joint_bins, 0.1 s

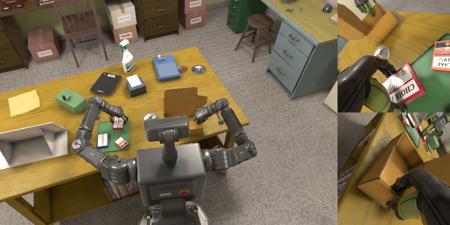R joints 31 44 -17 103 81 -87 -65, 468 -236 812, 27 1 -96, 0 100 1, 5, tips 15 36 124, 23 56 125, 6 57 125, -10 43 56, -22 41 51. L joints 65 46 -54 69 103 -88 -80, 529 274 825, 7 -1 -100, 11 99 0, 63, tips 15 -5 125, 23 -83 125, 6 -83 125, -10 -42 56, -22 -42 51. Torso joints 314. Base. Camera -540 41 2125, 65 -5 -76, -12 -99 -3

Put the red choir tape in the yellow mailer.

128 128 128 128 128 128 128 0 128 128 128 128 128 128 128 128 128 128 128 128 128 128 128 130 125 129 138 127 129 142 128 128 128 128 128 128 128 128 128 128 128 128 128 128 128 128 128 128 128 128
